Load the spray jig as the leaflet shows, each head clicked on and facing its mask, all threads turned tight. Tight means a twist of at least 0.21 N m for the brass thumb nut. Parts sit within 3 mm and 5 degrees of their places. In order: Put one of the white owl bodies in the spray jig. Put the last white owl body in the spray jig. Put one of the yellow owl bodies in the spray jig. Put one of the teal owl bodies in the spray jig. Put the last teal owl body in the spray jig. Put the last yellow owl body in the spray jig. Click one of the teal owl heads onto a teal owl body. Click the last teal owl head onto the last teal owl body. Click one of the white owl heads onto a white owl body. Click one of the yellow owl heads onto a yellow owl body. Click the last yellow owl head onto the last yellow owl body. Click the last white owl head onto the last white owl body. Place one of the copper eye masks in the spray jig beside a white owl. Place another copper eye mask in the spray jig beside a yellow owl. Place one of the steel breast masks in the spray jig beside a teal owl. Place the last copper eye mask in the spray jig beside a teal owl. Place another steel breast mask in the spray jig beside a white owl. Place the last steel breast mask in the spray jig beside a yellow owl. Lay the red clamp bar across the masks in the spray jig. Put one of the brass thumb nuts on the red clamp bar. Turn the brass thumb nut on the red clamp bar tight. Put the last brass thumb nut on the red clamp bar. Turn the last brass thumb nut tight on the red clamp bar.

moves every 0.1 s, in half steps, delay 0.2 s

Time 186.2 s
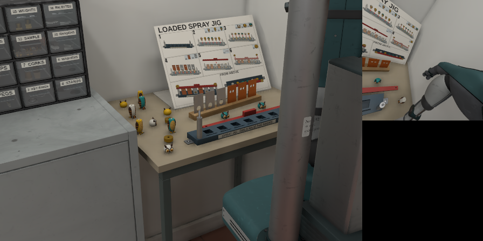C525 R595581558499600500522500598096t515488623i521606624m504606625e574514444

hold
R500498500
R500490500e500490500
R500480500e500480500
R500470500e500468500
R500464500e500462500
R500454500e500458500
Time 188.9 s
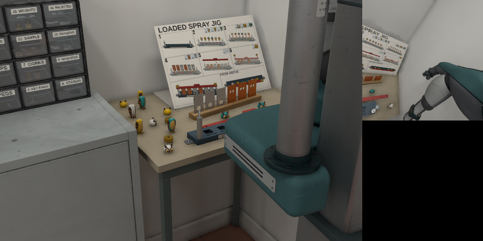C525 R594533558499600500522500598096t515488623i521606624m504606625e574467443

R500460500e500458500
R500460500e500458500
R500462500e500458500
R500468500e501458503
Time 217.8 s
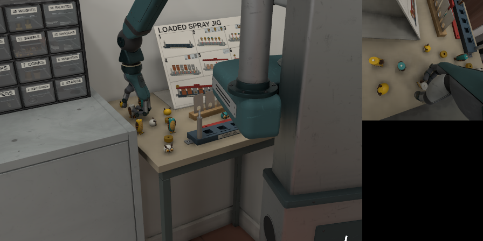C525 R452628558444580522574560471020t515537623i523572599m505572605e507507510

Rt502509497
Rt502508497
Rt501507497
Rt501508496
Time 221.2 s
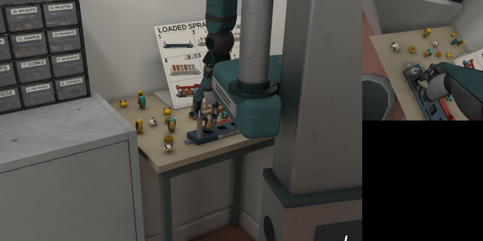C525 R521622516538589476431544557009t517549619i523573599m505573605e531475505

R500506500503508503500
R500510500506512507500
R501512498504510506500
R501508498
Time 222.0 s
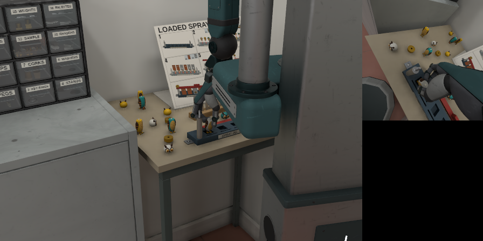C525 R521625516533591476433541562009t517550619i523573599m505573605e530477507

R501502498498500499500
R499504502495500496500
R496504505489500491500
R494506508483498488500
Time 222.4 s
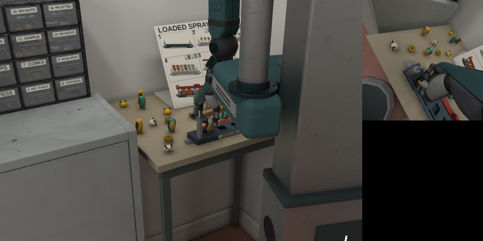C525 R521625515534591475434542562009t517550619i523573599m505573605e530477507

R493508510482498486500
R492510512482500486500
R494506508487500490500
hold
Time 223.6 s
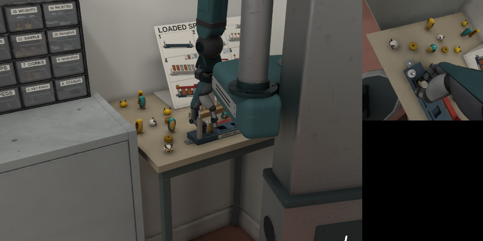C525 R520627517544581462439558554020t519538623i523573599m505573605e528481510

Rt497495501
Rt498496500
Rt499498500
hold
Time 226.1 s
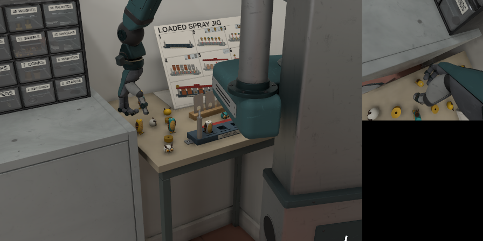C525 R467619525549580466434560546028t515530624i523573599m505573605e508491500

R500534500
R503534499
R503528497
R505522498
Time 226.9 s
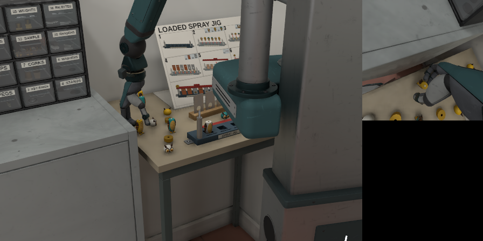C525 R467628525549580466434560546028t515530624i523573599m505573605e506497502

hold
Rt499504500
Rt500510498
hold
Rt502509497
Rt502509497
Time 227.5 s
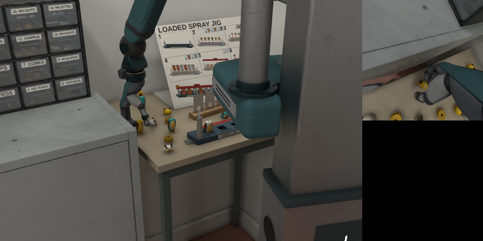C525 R467628525549580466434560546021t515538623i523573599m505573605e506497502

Rt502509497
Rt502508497
Rt502508497
Rt501508496
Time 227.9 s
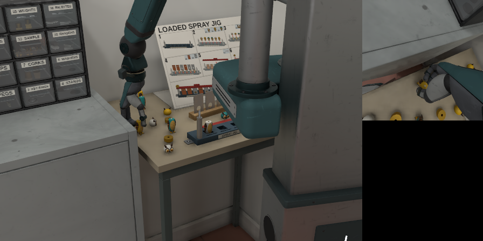C525 R467628525549580466434560546012t517546620i523573599m505573605e506497502

Rt500509496
Rt499509496
Rt498509496
Rt498509495
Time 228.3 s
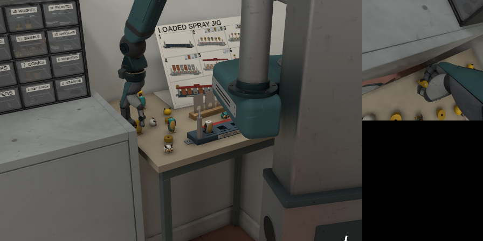C525 R467628525549580466434560546009t518550619i523574599m505574605e506497502

R502498501t498509495
R511486500500498500500
R524468500
R547448497503498503500
R570436496504498506500
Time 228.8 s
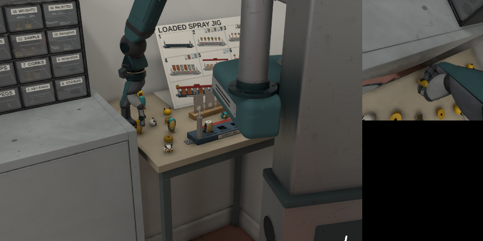C525 R469626525549580466434560545009t517551619i523574599m504575605e508494502

R588440493506498507500
R599452494506498505500
R608472493506500505500
R612488495506502505500
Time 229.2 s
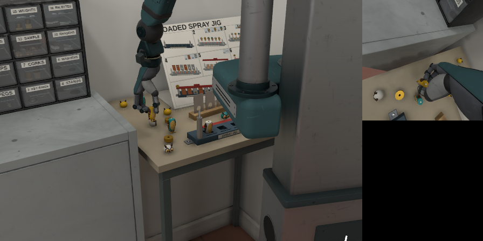C525 R484614524546584470431555547009t517551619i523574599m504575605e520478499

R612498493506504505500
R612500493507506503500
R614502494509508504500
R612506495509510504500
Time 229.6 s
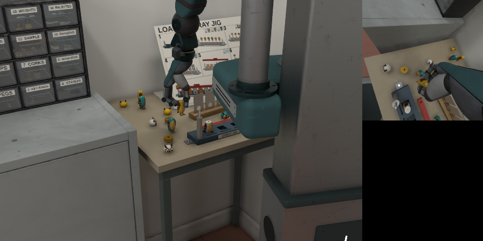C525 R506612522542587474430549551009t517551619i523574599m504576605e532470499

R595520498508510501500
R574538500506508501500
R546548501
R522544501
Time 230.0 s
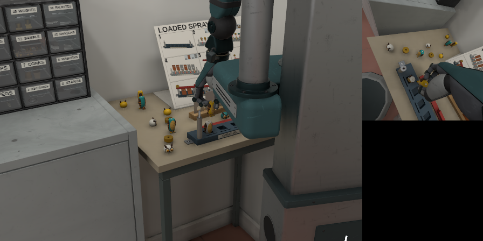C525 R527615521538590477432544559009t517551619i523574599m504576605e540470504

R508526501t503506497
R504510502t505507497
Rt505507496
Rt503508496
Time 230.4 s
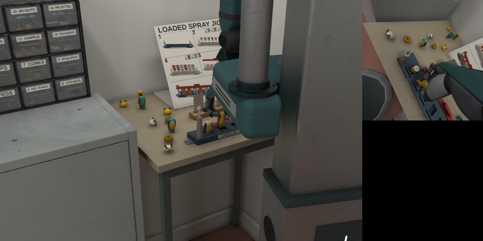C525 R531622521538590477433544560009t517551619i524575599m505575605e538474509

R502500501502502501500t501509495
R505502502506506505500t499510494
R512504503510510507500
R510506502
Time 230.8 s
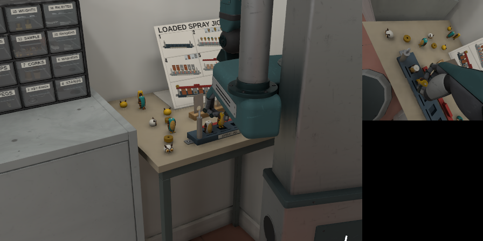C525 R531622521537590478433543561008t520551619i524575599m505574605e539475510

R504506502t501509494
R500506500i500499500
R500506500
hold
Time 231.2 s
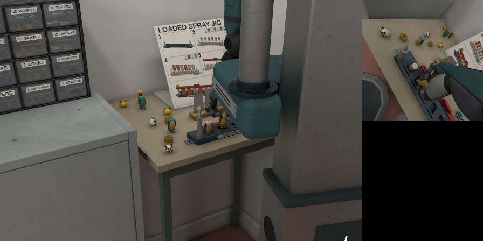C525 R532623522534592480435538565008t519552618i524575599m505574605e539476511

R501502498
R502502496
R502502495
R503502499498500499500
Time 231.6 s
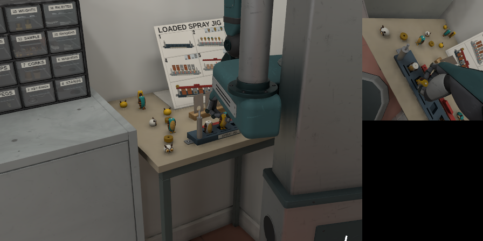C525 R533624522534592480435538565008t519552618i524576599m505574605e539476512

R499502502495500498500
R498504505488500492500
R496506509483498490500
R495508511479498488500
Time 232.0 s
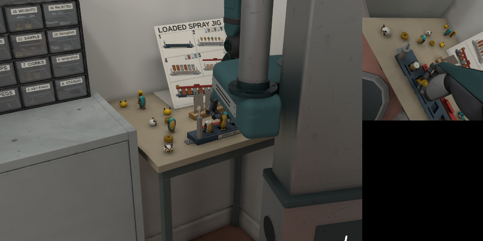C525 R533625521535591477435541564008t519552618i524576598m505574605e538477512

R492508512479498488500
R494506508486500492500
hold
hold
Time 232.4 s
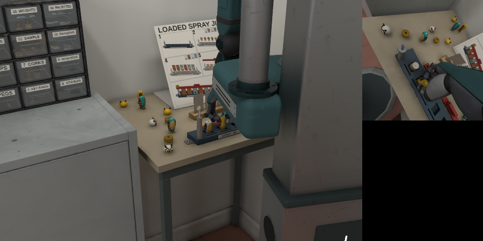C525 R532626523542584465438555556008t519552618i524576598m505574605e537479514

R502502501500500500500
R502502501502500501500
R503502499507500503500
R503504497514498508500
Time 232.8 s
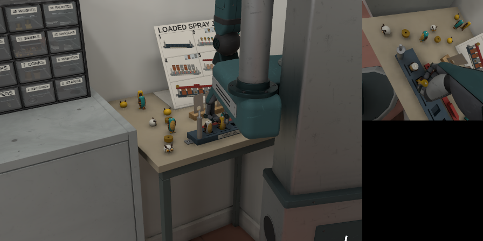C525 R532626523543583464438556556008t519552618i524576598m505574605e537479514

hold
R500502500505500502500
hold
hold
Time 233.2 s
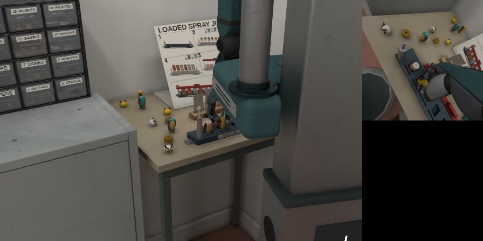C525 R532626523540587470436550559008t519552618i524576598m505574605e538479514

R502502501t498491504i500499500
Rt499491504
Rt500490504i500501500
Rt499490503i500501500m500501500
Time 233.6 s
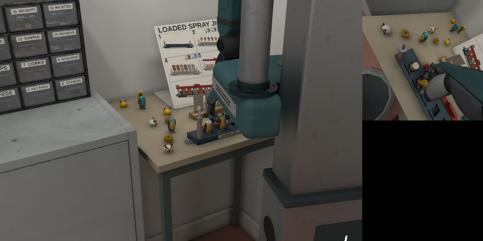C525 R532626523540587471436549559011t518549619i524575599m505573605e538479514

Rt498491503
Rt498492502
Rt498493501
Rt498494501
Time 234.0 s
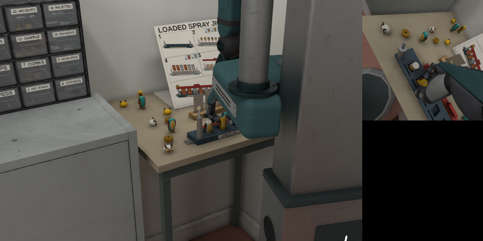C525 R532627523540587471436549559022t517538623i524576599m505574605e538479514

hold
hold
R497484503
R494466504
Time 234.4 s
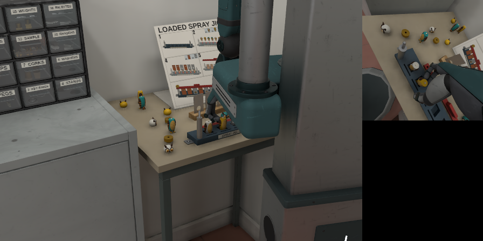C525 R532627523540587471436549559030t515530625i524576599m505574605e538479514

R488458503
R477462503497504501500
R447478505494514499500
R419492506489524500500
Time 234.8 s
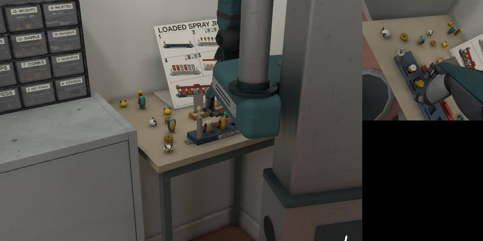C525 R530620524540587471436549559030t515530625i524576599m505574605e539473508

R397502505487530499500
R388502505488534497500
R388502505491536496500
R395502506491536496500
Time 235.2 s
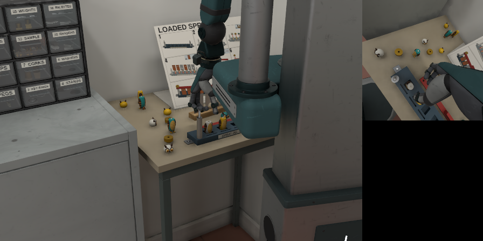C525 R513618524534584458448554566030t515530625i524576599m505574605e530476506

R417502505494530495500
R442502503497520497500
R471502500500510500500
R491500500
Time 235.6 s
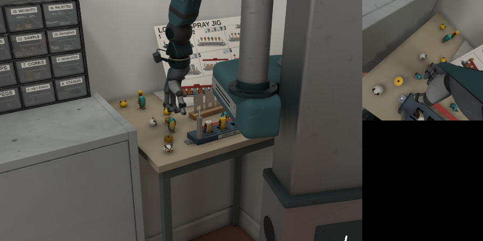C525 R493619525526580446466560572030t515530625i524576599m505574605e521481505

hold
R502500501500500500500
hold
R502502501
R502512501
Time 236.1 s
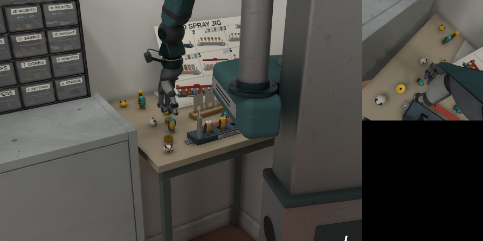C525 R490619525524580445468560573030t515530625i524576599m505574605e521482504

R503524499500502500500
R501534498
R501534498
R502530496
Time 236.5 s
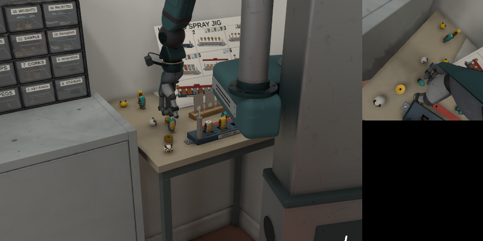C525 R491622525524580445468560573030t515530625i524576599m505574605e520483505

R502522496
R501512498
hold
hold
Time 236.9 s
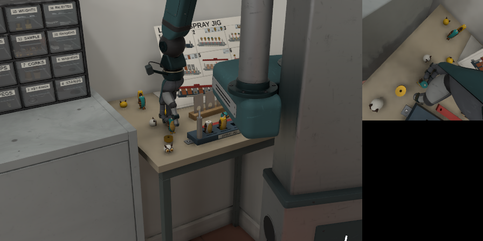C525 R491628524524580445468560573030t515530625i524576599m505574605e517488508

hold
Rt500508499
Rt501510497
Rt501510497
Rt502510497
Rt501509497
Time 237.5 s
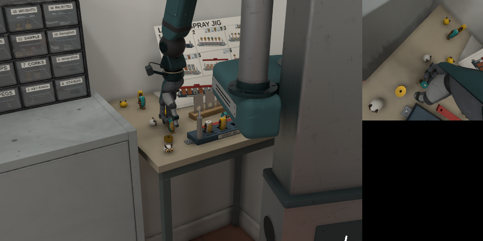C525 R491628524524580445468560573023t515537623i524576599m505574605e517488508

Rt501509497
Rt502509496
Rt502509496
Rt502508496
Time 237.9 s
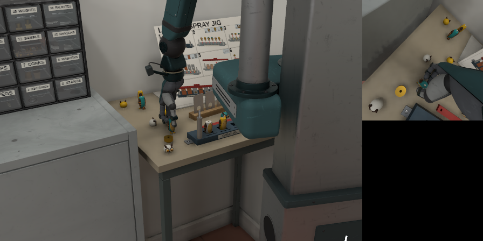C525 R491628524524580445468560573013t517548620i524576599m505574605e517488508

Rt502508496
Rt502509495
Ri500499500m500499500
R503498499t501509495
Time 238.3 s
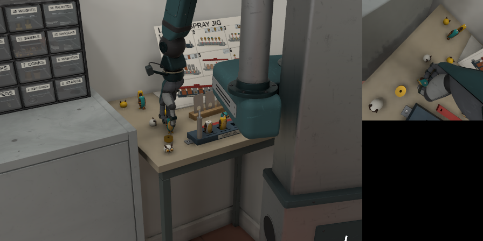C525 R491628524524580445468560573009t518552618i524577598m505575605e517488508

R511486500500498500500t501509494
R523472502502492501500t500509494
R548456501503486503500
R572448501505480504500
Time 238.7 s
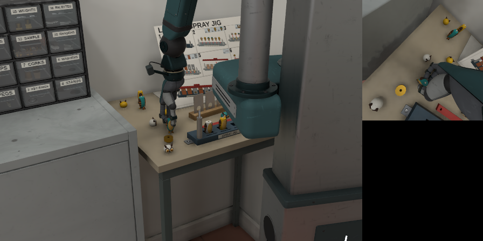C525 R492626524524580445467560573008t518553617i524578598m505575605e519485507

R590452505507474503500
R601464505507472503500
R606478503508472501500
R608484504511474500500
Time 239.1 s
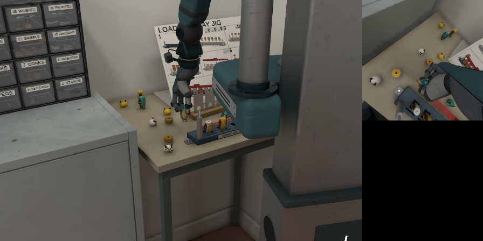C525 R508617525530583453454555570008t518553617i524578598m505575605e532474505

R609488505511476500500
R607492506510478498500
R590512505508482497500
R568530504508488497500
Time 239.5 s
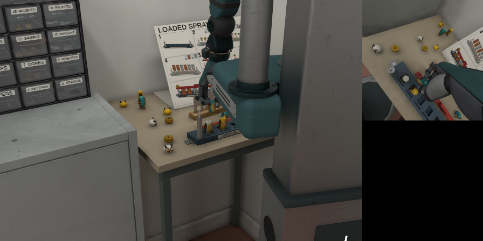C525 R530614526536587466442550564008t518553617i524578598m505575605e544469505

R540542503505492498500
R521542503
R508528501
hold
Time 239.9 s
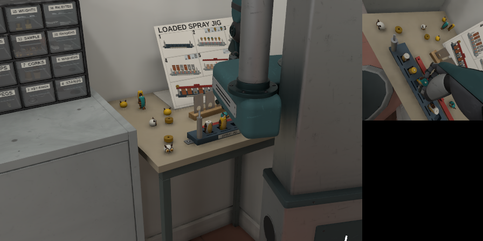C525 R542620527540588473437548562008t518553617i524578598m505575605e547474513

hold
hold
R504502502509504504500
R506506501518508508500
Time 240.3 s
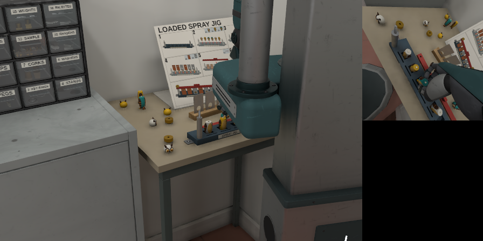C525 R543622527540588473437548562008t518553617i524578598m505575605e547475514

R507506499515508506500
R503504499
R500506500502500501500
R500508500
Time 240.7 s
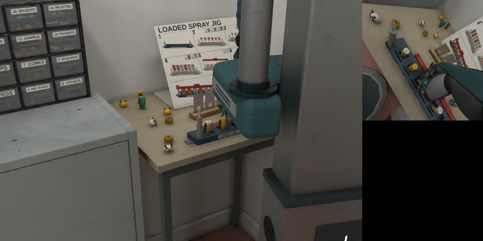C525 R543623528536591479439540568008t518553617i524578598m505575605e548476515

R501506498
R501502498
R502500496
R503500497
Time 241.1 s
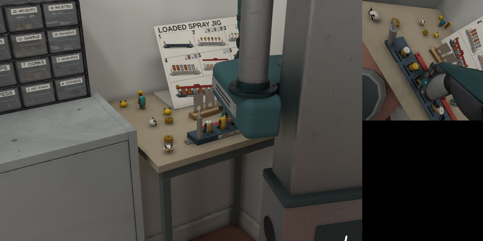C525 R543624527536591480438539568008t518553617i524578598m505575605e547477516

R503502499496500498500
R499502502493500497500
R498504505486500496500
R497506507483500495500
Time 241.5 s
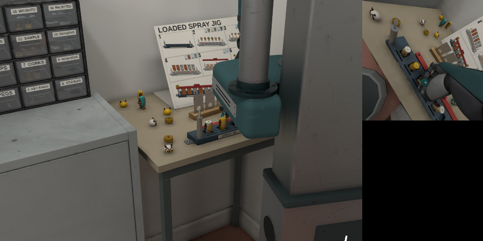C525 R544625527536591478439541568008t518553617i524578598m505575605e547477516

R495508511477500492500
R494510513477500492500
R496506509485500495500
hold
